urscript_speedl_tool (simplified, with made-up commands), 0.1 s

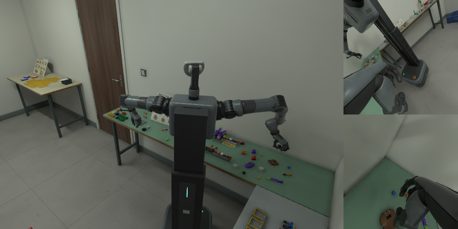R 827 992 1313, -1 100 0, 67 0 -74, 16, tips 17 24 108, 26 69 109, 6 44 75, -13 40 67. L -322 965 1626, 1 100 -2, -70 2 72, 13, tips 17 -26 108, 26 -67 109, 6 -44 74, -13 -40 67. Base. Camera 1889, 0 46 89, 100 0 0

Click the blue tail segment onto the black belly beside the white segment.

right: speedl(in_tool([0.024, 0.239, 0.123, -0.01, 0.04, 0.97]), a=5)
right: rq_move(213)
right: set_thumb([0.000, 0.000, 0.000])
right: set_index([0.000, 0.000, 0.000])
right: set_middle([0.000, 0.000, 0.000])
right: set_ring([0.000, 0.000, 0.000])
left: speedl(in_tool([0.000, 0.000, 0.000, 0.00, 0.00, 0.00]), a=5)
left: rq_move(218)
left: set_thumb([0.000, 0.000, 0.000])
left: set_index([0.000, 0.000, 0.000])
left: set_middle([0.000, 0.000, 0.000])
left: set_ring([0.000, 0.000, 0.000])
set_base([0.000, 0.000, 0.00])
